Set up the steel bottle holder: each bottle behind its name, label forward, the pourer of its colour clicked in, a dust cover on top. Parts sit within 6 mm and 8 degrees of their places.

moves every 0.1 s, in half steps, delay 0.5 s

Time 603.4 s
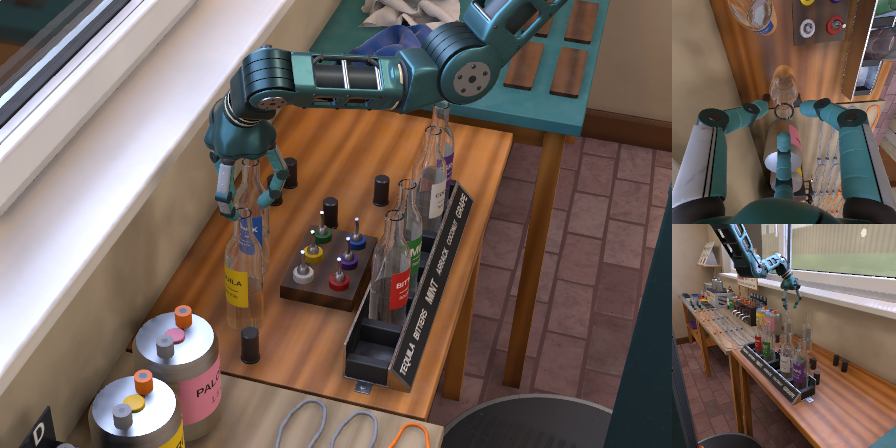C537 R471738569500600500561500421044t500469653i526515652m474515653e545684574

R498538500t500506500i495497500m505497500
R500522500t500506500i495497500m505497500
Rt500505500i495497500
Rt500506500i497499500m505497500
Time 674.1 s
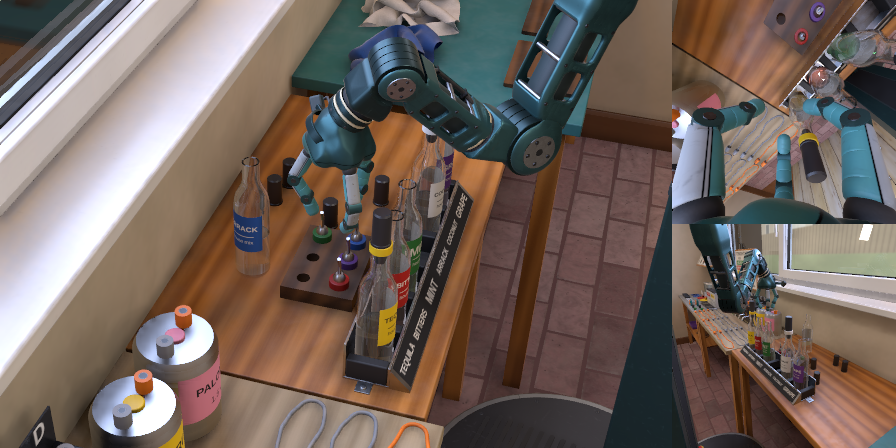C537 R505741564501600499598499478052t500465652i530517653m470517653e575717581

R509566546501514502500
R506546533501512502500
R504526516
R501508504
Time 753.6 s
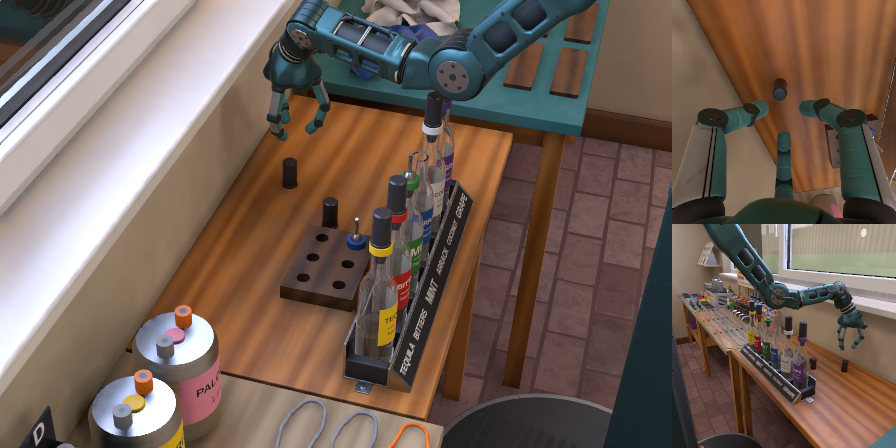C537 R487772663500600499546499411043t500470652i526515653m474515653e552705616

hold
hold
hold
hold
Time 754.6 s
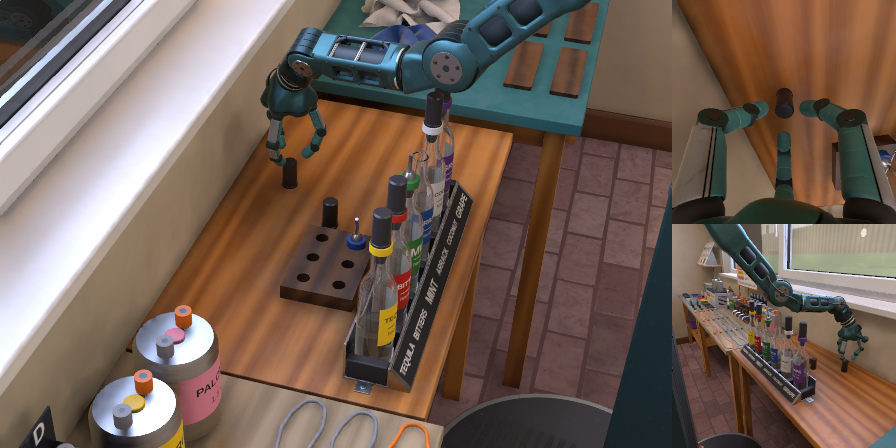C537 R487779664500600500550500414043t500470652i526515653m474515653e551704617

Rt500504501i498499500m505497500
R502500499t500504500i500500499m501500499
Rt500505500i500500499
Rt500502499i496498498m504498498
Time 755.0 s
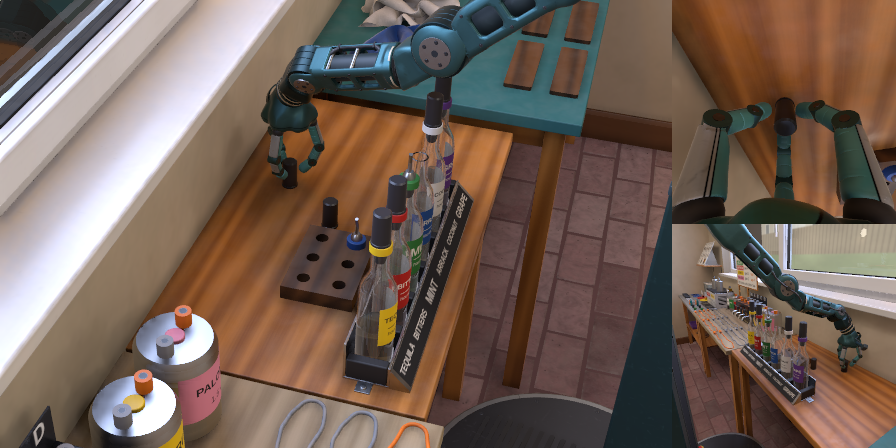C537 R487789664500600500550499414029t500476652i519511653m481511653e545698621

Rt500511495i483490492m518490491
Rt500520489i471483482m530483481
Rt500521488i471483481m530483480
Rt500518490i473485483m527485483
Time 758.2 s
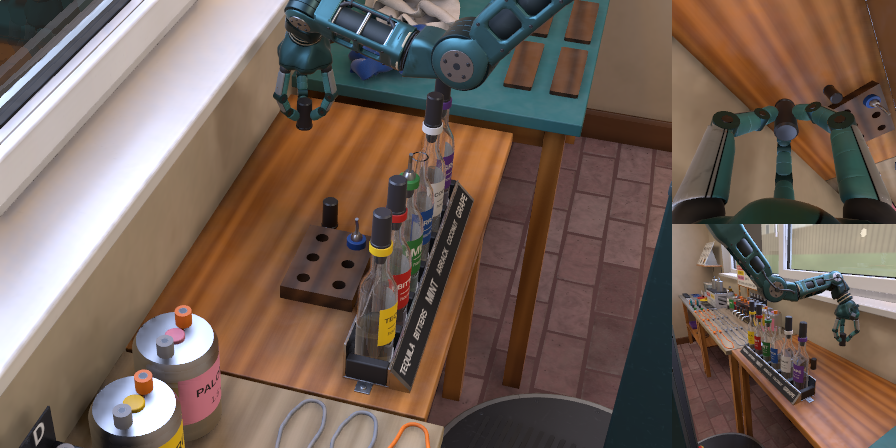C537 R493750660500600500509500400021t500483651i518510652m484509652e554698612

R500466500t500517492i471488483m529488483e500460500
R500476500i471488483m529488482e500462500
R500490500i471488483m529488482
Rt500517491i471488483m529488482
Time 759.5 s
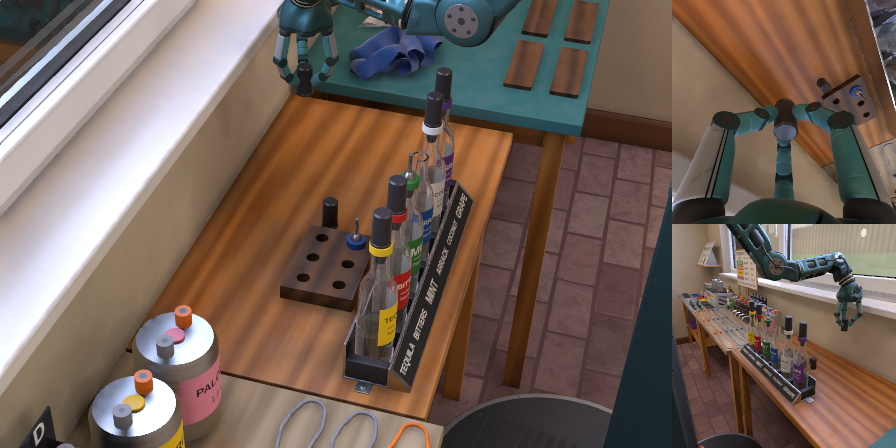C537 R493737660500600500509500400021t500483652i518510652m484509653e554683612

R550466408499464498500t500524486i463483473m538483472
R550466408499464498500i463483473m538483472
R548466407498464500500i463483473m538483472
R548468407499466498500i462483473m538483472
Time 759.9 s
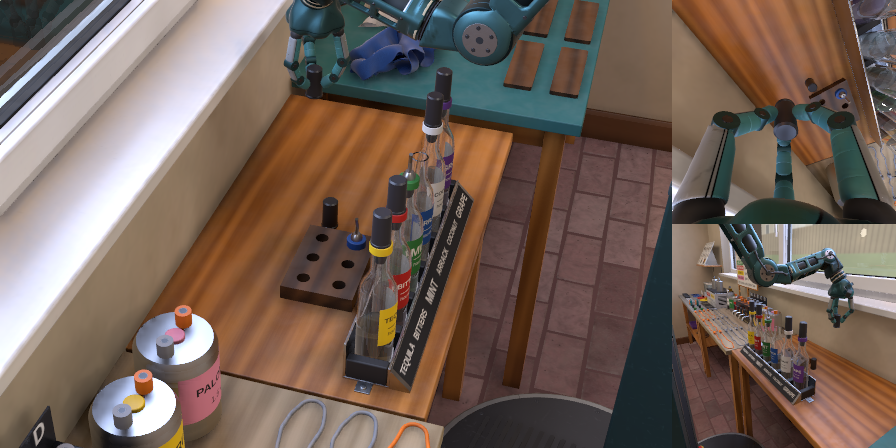C537 R501731645499600501528501404021t500483652i518510652m484509653e566691603

R548468407499466498500i462483472m538483472
R551470406498464500500i462483472m538483472
R551476404498464500500i463483473m538483472
R551486404499464498500i463483473m538483472
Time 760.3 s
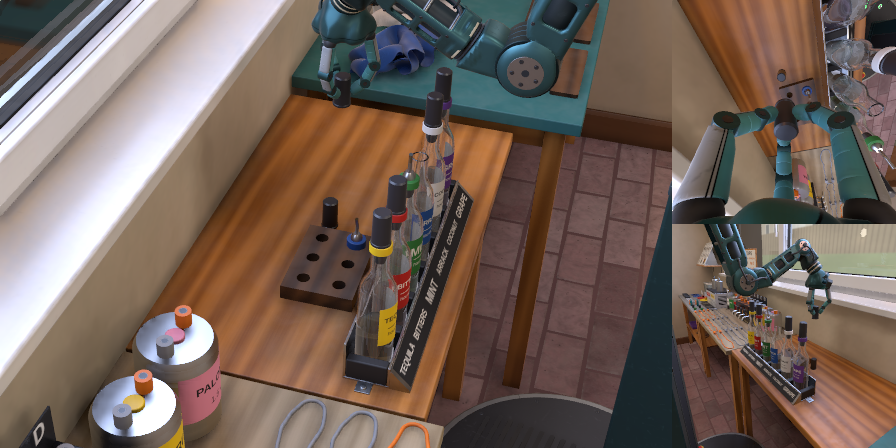C537 R512723625499600501553502415020t500483651i518510652m484509652e579696595

R548494409497464497500i462483473m538483472
R540500425497470497500i462483472m538483472
R528506445498478500500i462483473m538484472
R514506470i463484473m538484472
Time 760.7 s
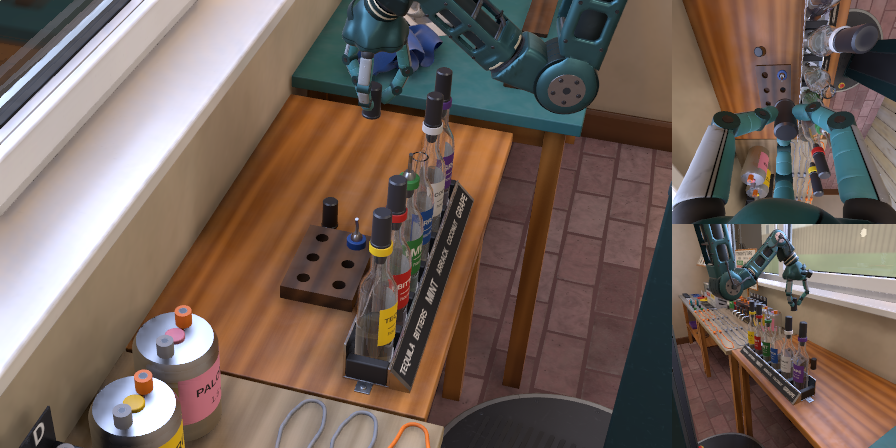C537 R523717604498600501573502432020t500483651i518510652m484509652e591698590

Rt500520489i465485477m535486476
R500502500499500498500t500515492i470489482m530489482
Ri470489482m530489482
Ri470489482m530489482
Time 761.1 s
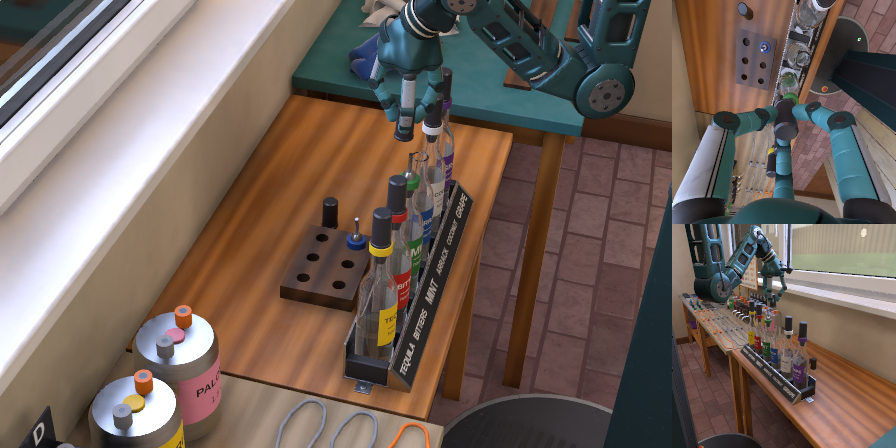C537 R532716589499600501586501449020t500483651i517510652m484509652e600698590

Ri470489482m530489482
Ri470489481m530489481
Ri470489481m531489481
Ri469489481m531489481
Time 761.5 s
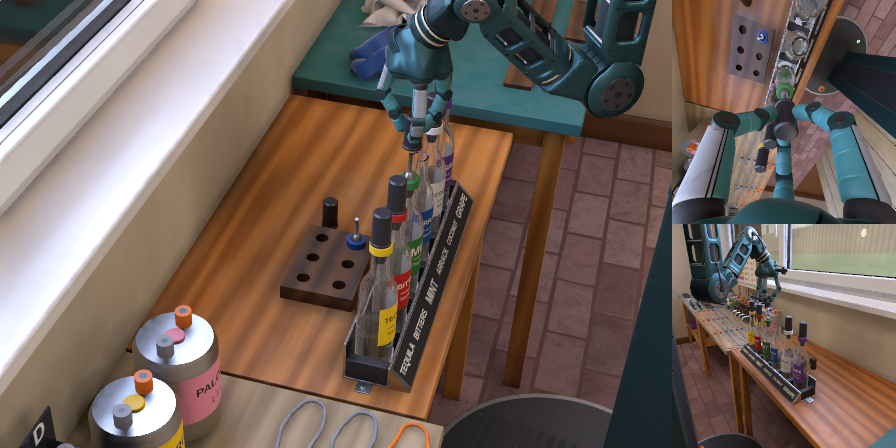C537 R533717587500600500587500451021t500483651i518510652m484509652e600698590

Ri469489482m531489482
R498502500i469489481m531489481
R499510498i469489481m531489481
R499522496i469489481m531489481
R500532498t500515493i469489482m531489481
R500538502i469489482m531489481
R499538504i469489482m531489481
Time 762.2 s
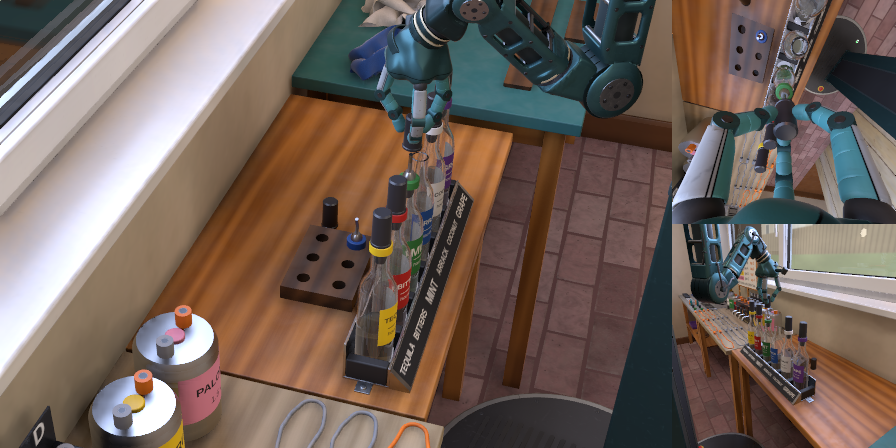C537 R532717587500600500587500451021t500483651i518510652m484509653e600698590

R500536502i469489481m531489481
R500530500i469489481m531489481
R502524500i469489481m531489481
R500512500i469489481m531489481
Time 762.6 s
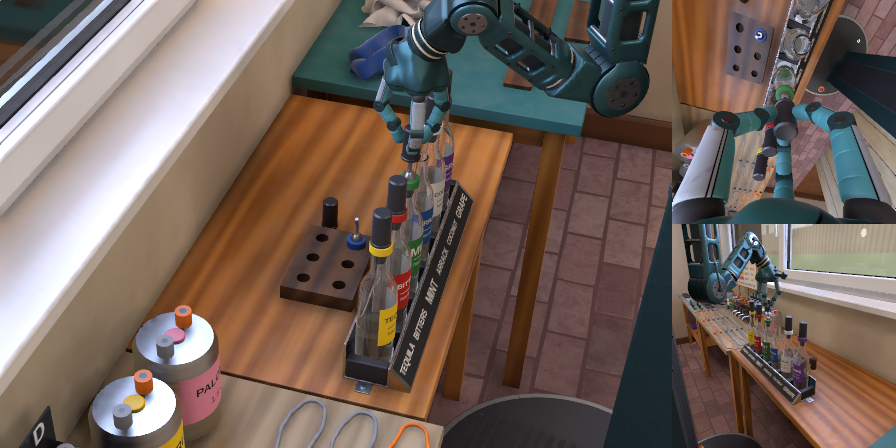C537 R532725587500600500587500451021t500482652i518510652m484509653e604698591

R500504500i469489482m531489481
Rt500517492i468488480m533488480
Rt500515492i469489481m531489481
Rt500512494i477490487m523490487
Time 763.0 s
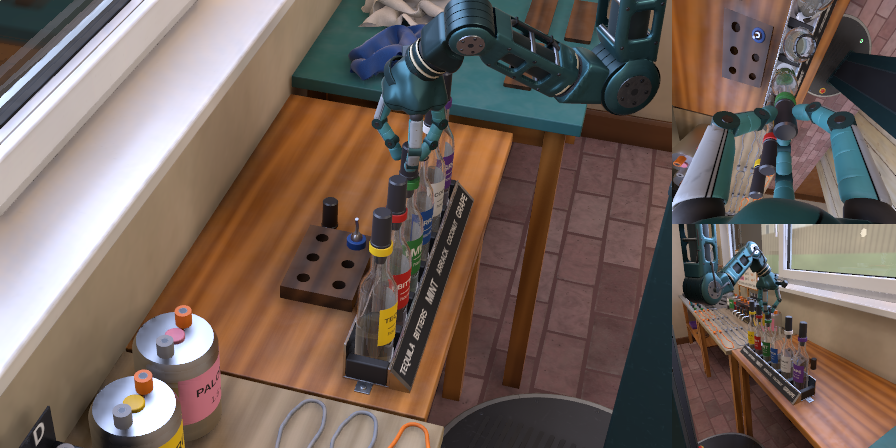C537 R532731587500600500587500451021t500482652i517510652m484509653e607698592

R500500500t500503498i492497497m508497497
R500498500t500499500i501500500m499500500
Rt500499500
Rt500498500i501501500m499501500
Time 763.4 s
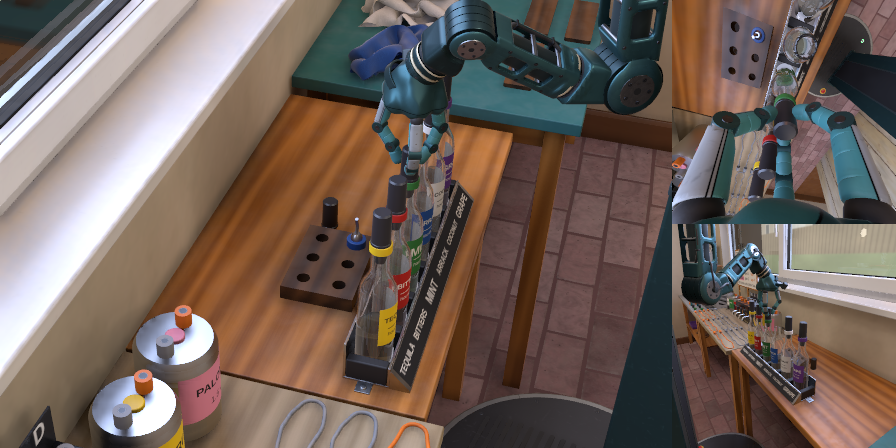C537 R532731587500600500587500451021t500482652i518510652m484509653e607698592

Rt500498500i501501500m499501500
Rt500494500i505503499m494504499
Rt500491500i508505499m491505499
Ri506503500m493504500
Ri503501500
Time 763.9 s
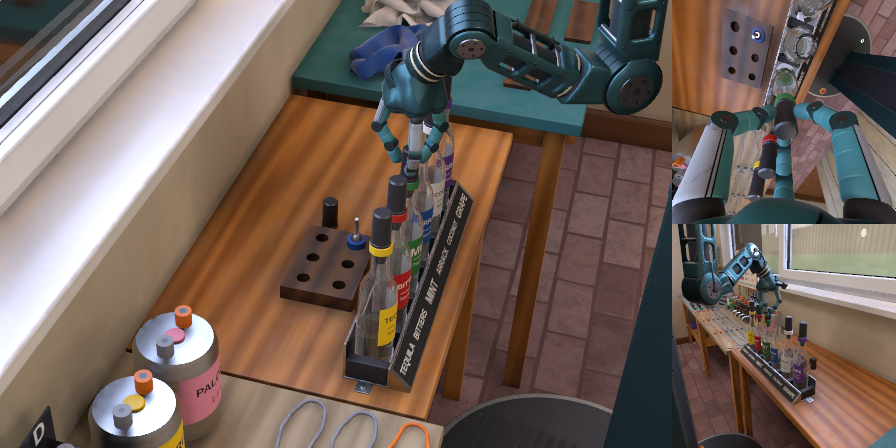C537 R532731587500600500587500451026t500480652i520511653m482511653e607698592

hold
R500494500t500495501i503502501m497502500
R500472500t500494501m496502500
R498450500i504502500
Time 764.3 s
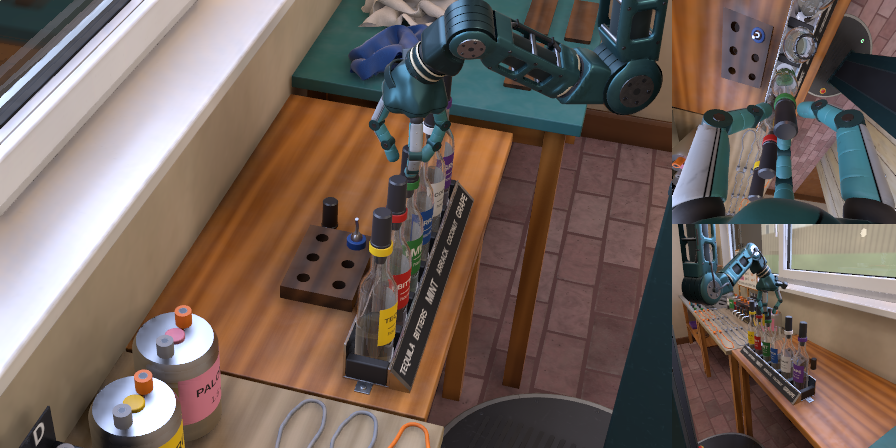C537 R532731587500600500587500451043t500471652i526515652m474515652e607698592

R497444503500504500500t500498500
R494450509500512500500
R486468515500518500500
R479492519500524500500
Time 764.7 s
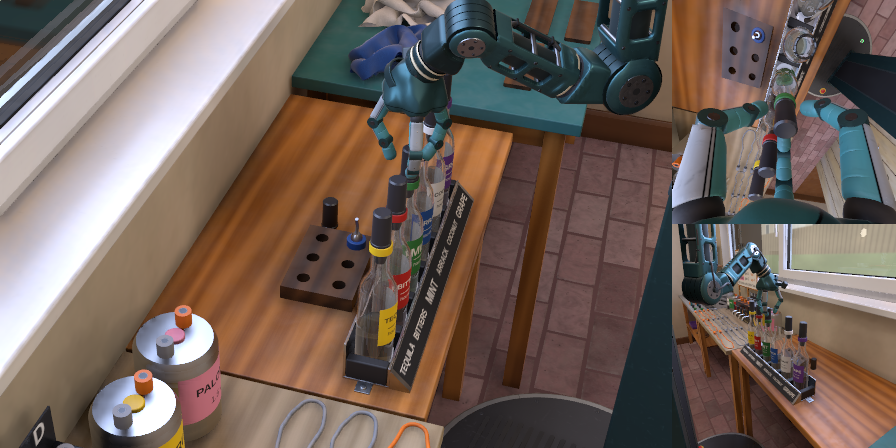C537 R532726587500600500587500451050t500466653i529517653m471517653e606698592

R475516527500524498500
R471538532500520498500
R467562539500506500500
R466580543500492502500
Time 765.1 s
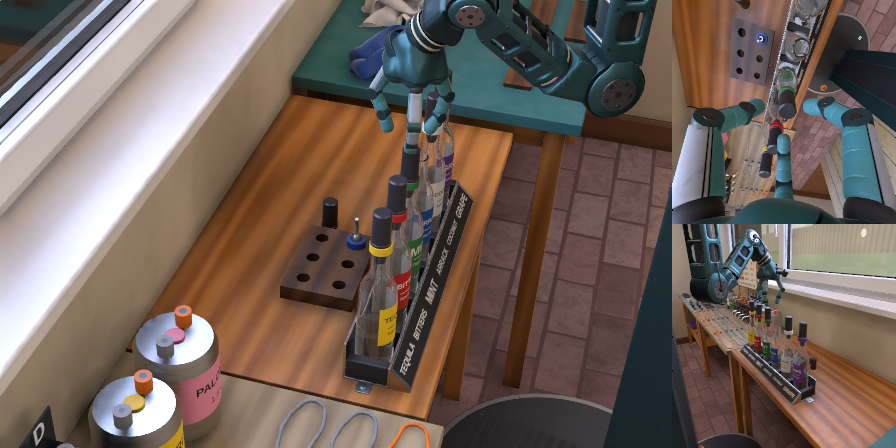C537 R531718588499600500583501444053t500465653i530517652m470517653e599698590

R471592542501482502500
R474596539501478502500
R478600536500480502500
R483602533500482502500
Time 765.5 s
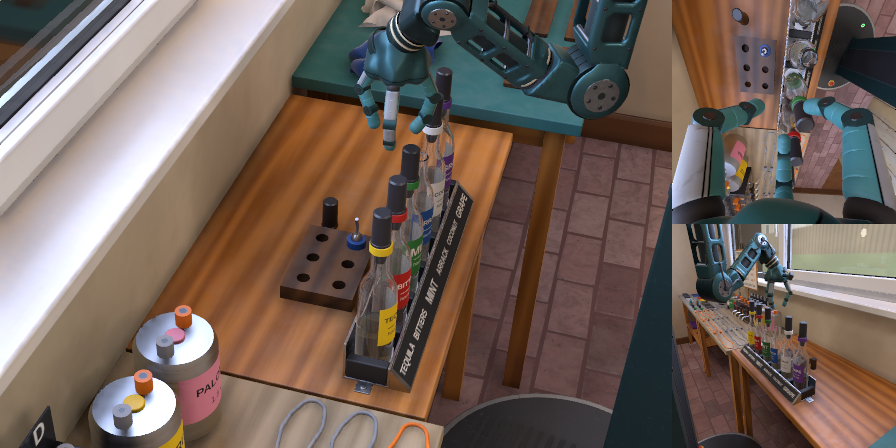C537 R524726595500600500575500434053t500465653i530518652m470517653e596698590

R488604530501482502500
R489598526501482502500
R493580521501484502500
R494556515501488502500
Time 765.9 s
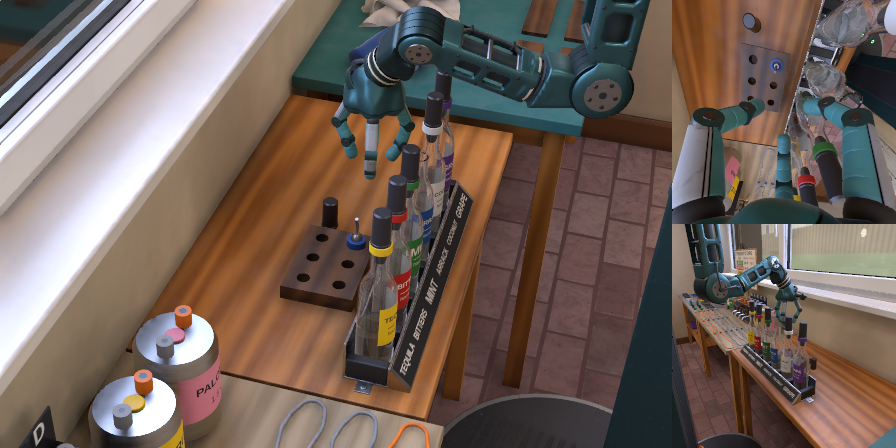C537 R518747604500600499584499445053t500465653i530518652m470517653e598698590

R498530508
hold
hold
hold
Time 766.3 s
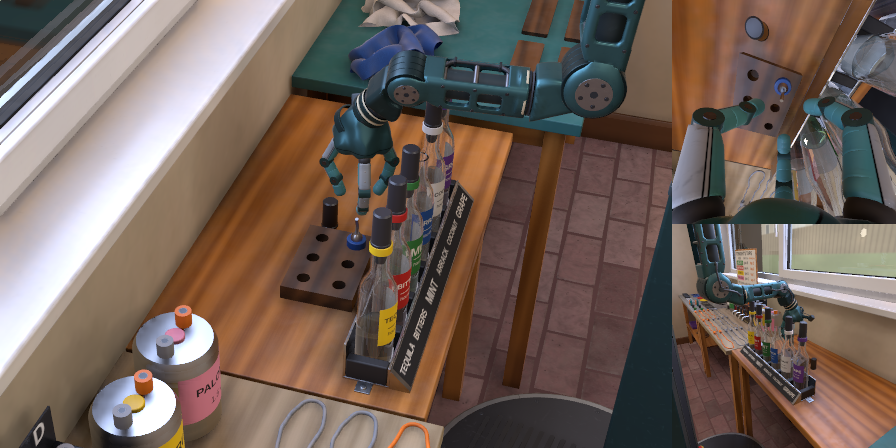C537 R516767610500600500590499456053t500465653i530518652m470517653e595698590

hold
hold
hold
R500516500t500504500i498499500m504498500
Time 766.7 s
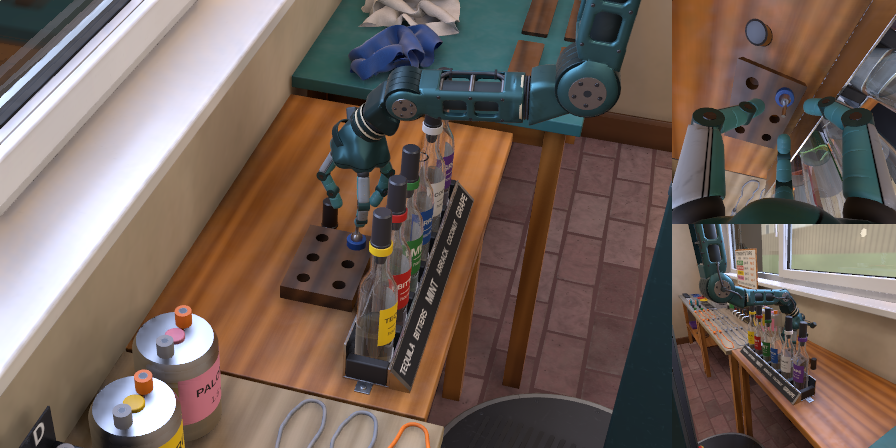C537 R515771611500600500591500458053t500465653i530518652m470517653e595698591

R500536498t500505500i496498500m505497500
R500554500t500505500
R498562500t500505500i496498500m505497500
R498556500t500505500i496498500m505497500
R500540500t500505500i496498500m505497500
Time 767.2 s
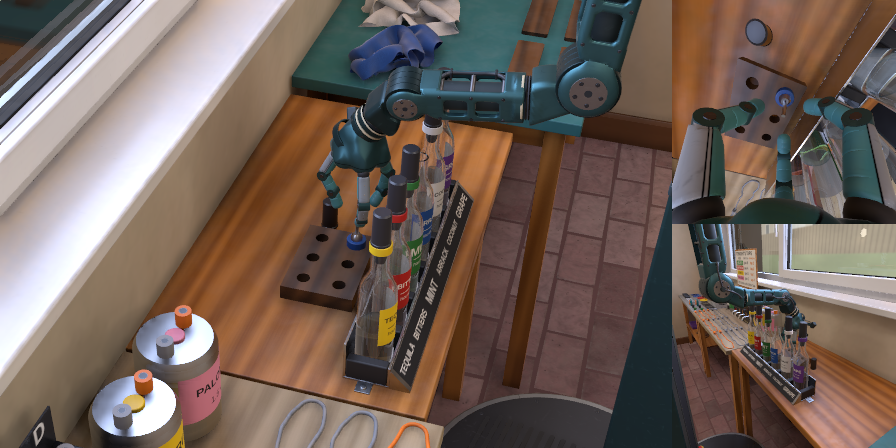C537 R515772611500600500591500458052t500466653i530517652m471517653e594698591

R502520500t500505500i496498500m505497500
Rt500505500i496498500m505497500
R500500500t500505500i496498500m505497500
Rt500503500i496498500m503498499
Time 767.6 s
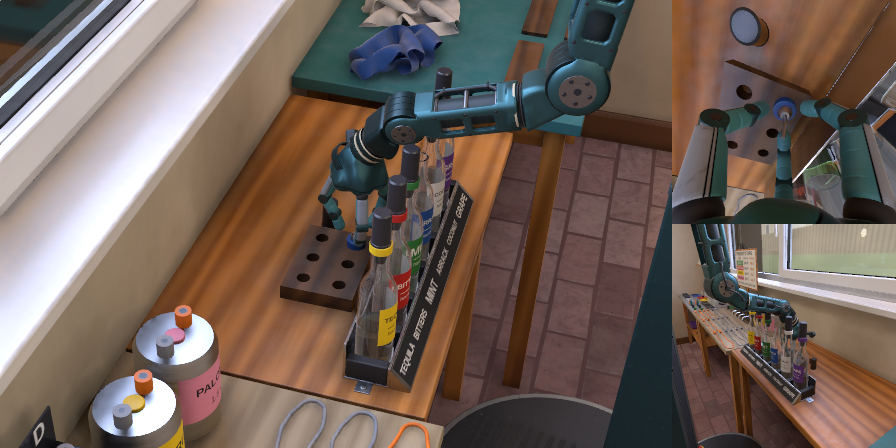C537 R515786611500600500591500458038t500474653i525514652m477513653e590698592

Rt500506497i494496497m508495496
Rt500516492i480489490m521488488
Rt500526485i469482479m532482477
Rt500528484i467481476m534480474
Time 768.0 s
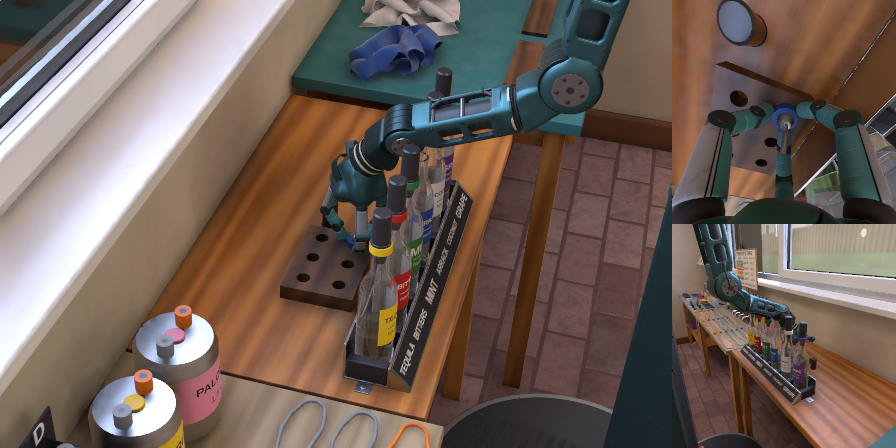C537 R515787611500600500591500458030t500478653i522513652m481511653e588698592

hold
Rt500526485
R500496500
R500476500
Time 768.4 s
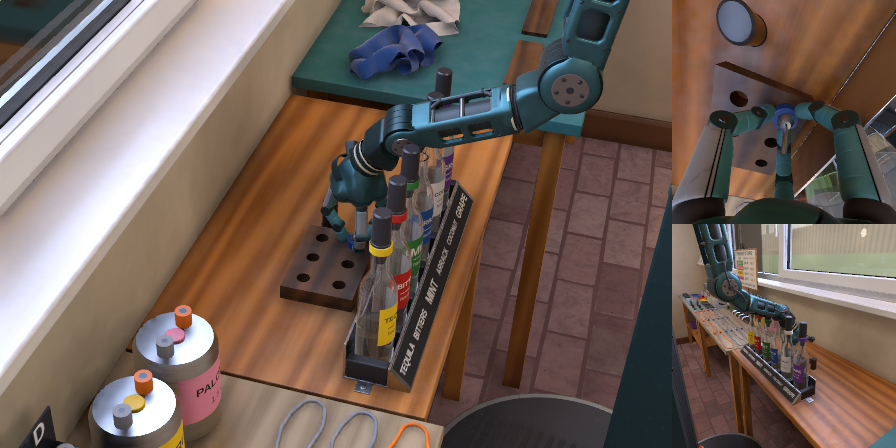C537 R515787611500600500591500458026t500480652i520512652m483510652e588698592

R500452500
R500426500
R502406499500504500500
R509402498500512500500
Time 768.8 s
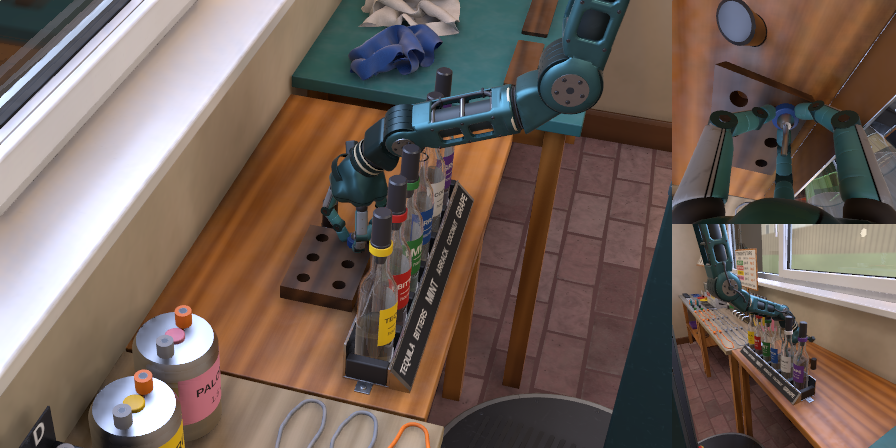C537 R515786611500600500591500458025t500480652i520512651m483510652e589698592

R511406497499522498500
R515414498499530498500
R519420497500534498500
R524426496500536498500
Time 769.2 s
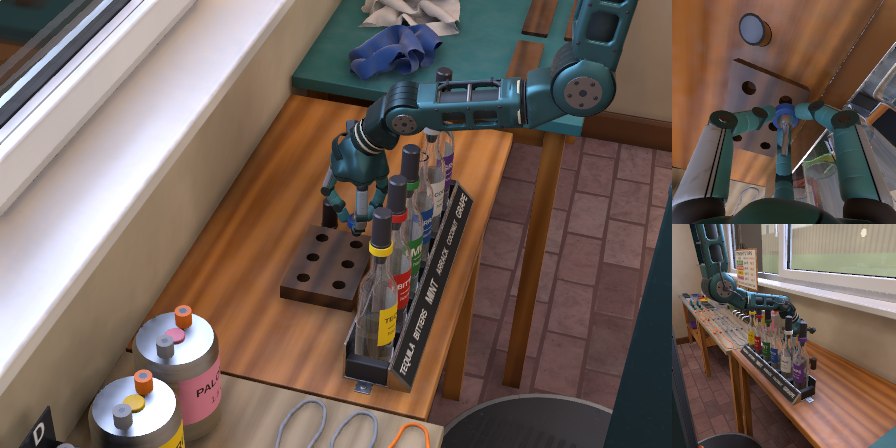C537 R515772611499600500590501457025t500480652i520512651m483510652e595698591

R526426494500536500500
R529430493500536500500
R533438494499538498500
R534448494499536498500
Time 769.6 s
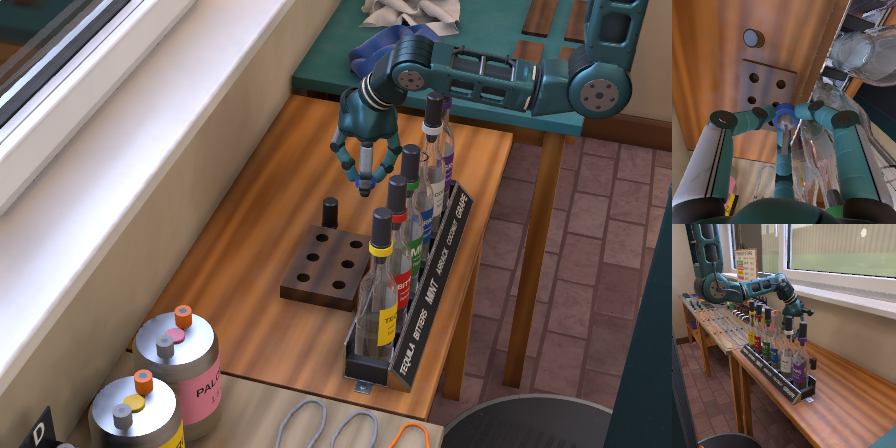C537 R519752610499600500580501440025t500480652i520512651m483510652e599698590

R536456495500536498500
R543472492500536498500
R546488491500536498500
R539498493500528498500
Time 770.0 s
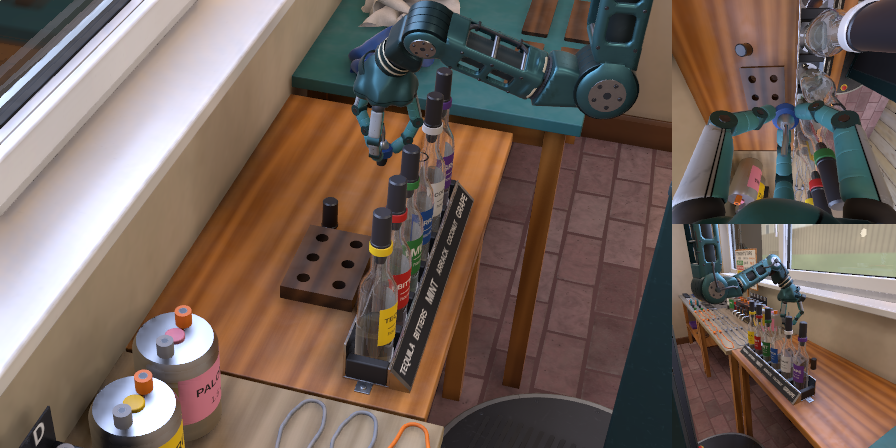C537 R526735609499600500558501418025t500480652i520512651m483510652e600698590

R530502495500520498500
R515504498
R504502499
hold
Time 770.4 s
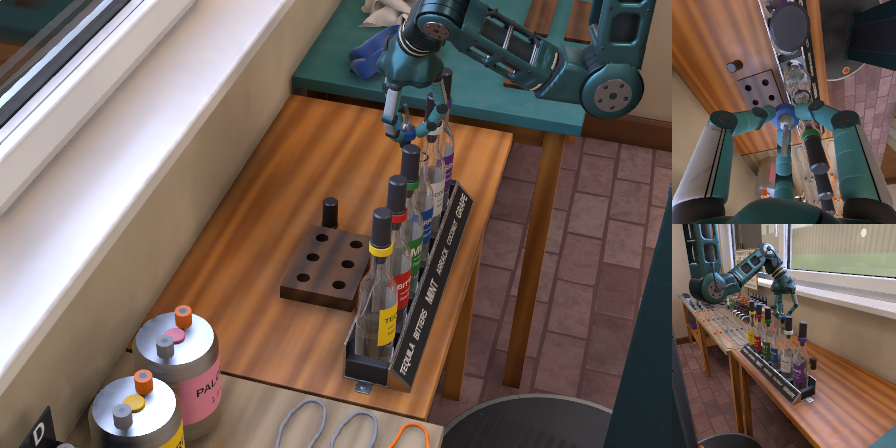C537 R536730607499600501534501406025t500480652i520512651m483510652e603698590

R500500500498502500500
hold
R500500500500500500500
hold
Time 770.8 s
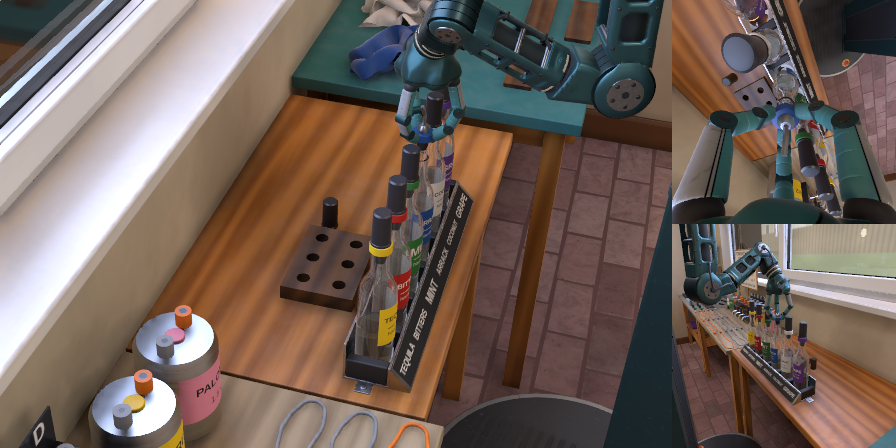C537 R539731607500600501529501404025t500480652i520512651m483510652e605698590

hold
R497510497
R495522495
R497526497
R498526500
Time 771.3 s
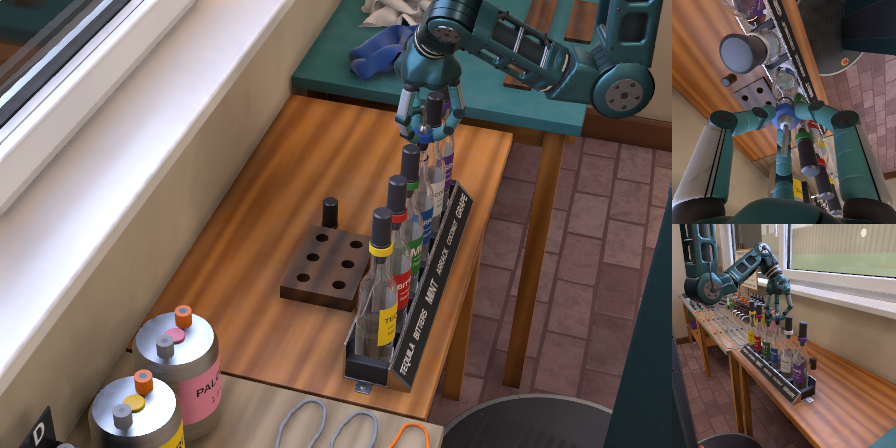C537 R539731607500600500528500404025t500480652i520512651m483510652e605698590

R500524500
R502520500
R500512500
hold
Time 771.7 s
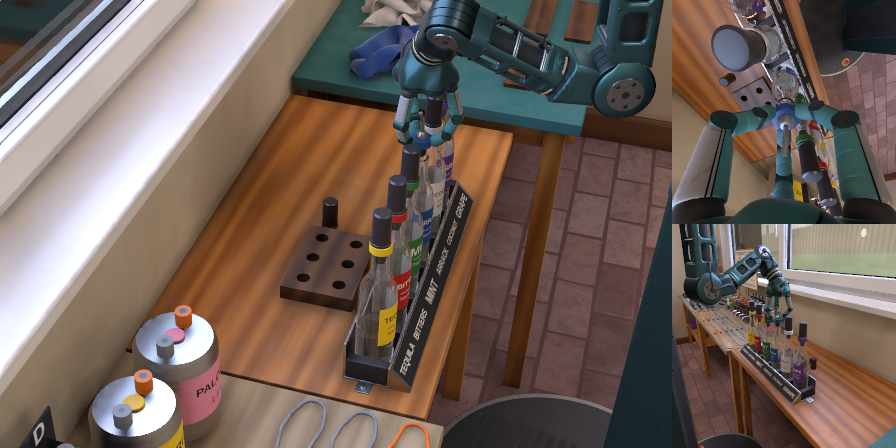C537 R538735606500600500528500404025t500480652i520512651m483510652e606698590

hold
hold
R500508500
R500516500
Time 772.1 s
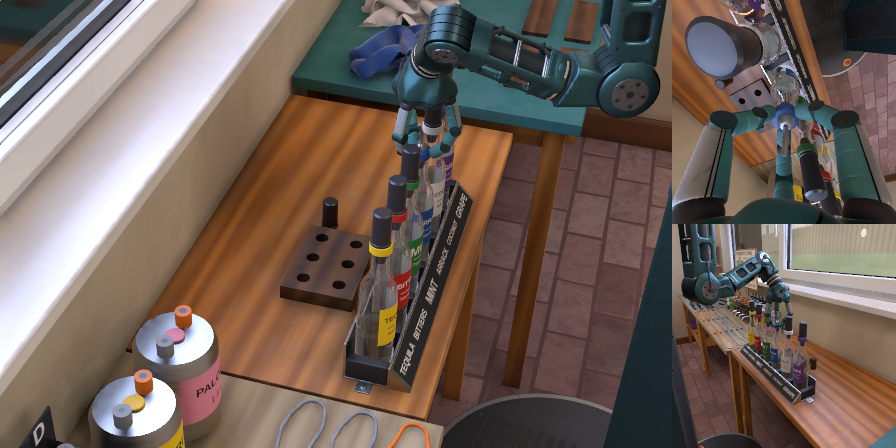C537 R538739606500600500528500404025t500480651i520512651m483510652e607698590

R500522500m533482475
R500526500
R500524500
R500522500
R500510500
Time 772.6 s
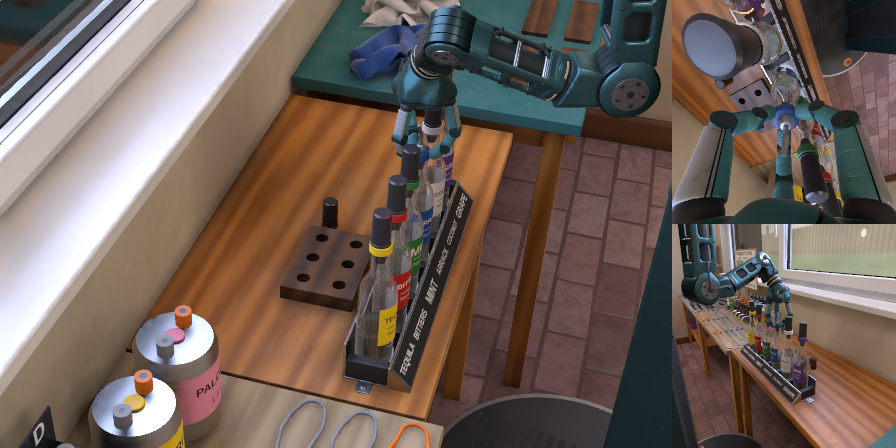C537 R538739606499600500528500404025t500480651i520512651m483510652e607698590

R500498500
R500488500
R500480500
R500482500
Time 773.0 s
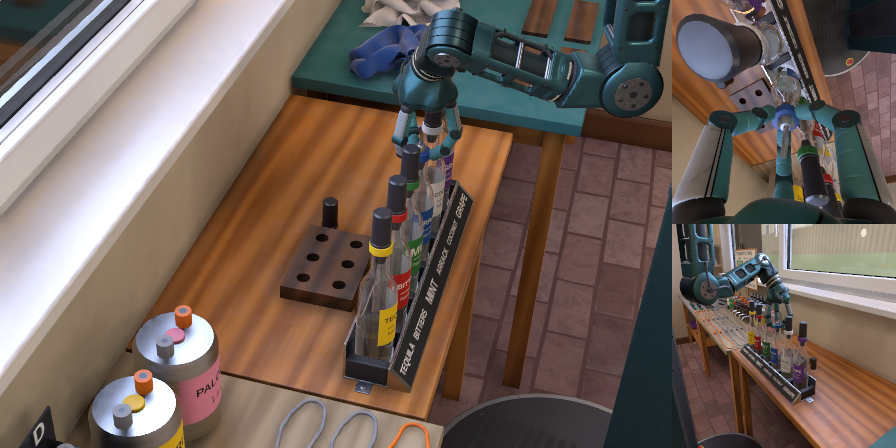C537 R538740606499600501528501404025t500481651i520512650m484510651e607698590

hold
hold
hold
R500498500
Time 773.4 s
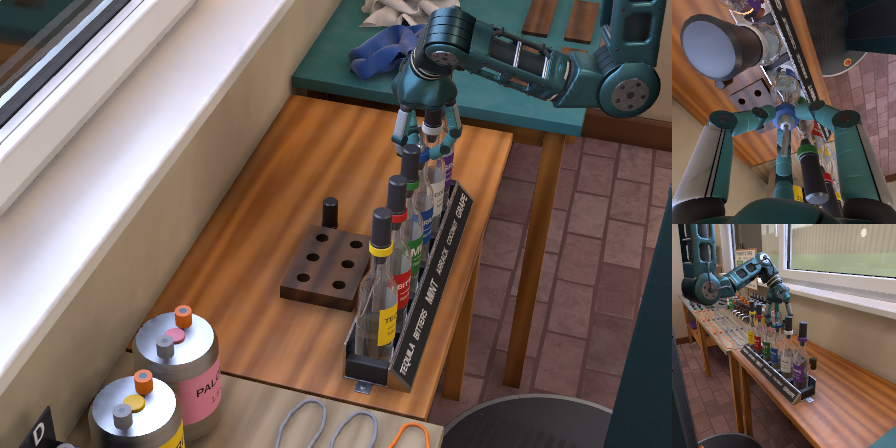C537 R538738606500600500528500404025t500480651i520512651m483510651e607698590

hold
hold
hold
hold
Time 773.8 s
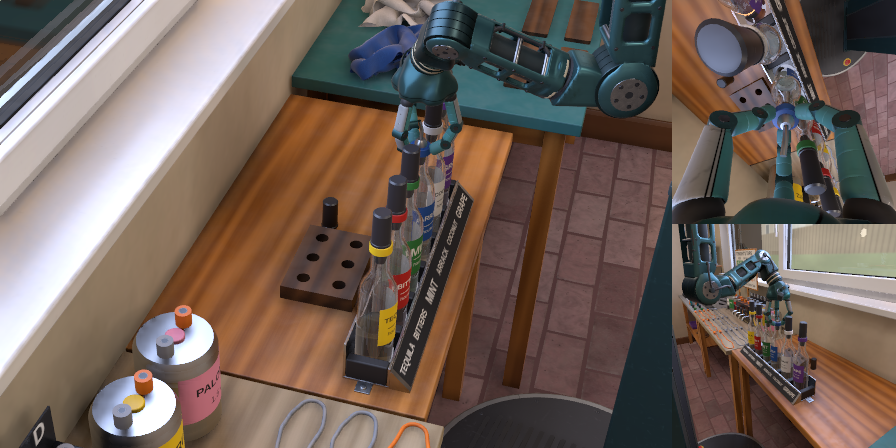C537 R538737606500600500528500404025t500480651i520512651m483510651e606698590

hold
hold
R498502501
R497506503
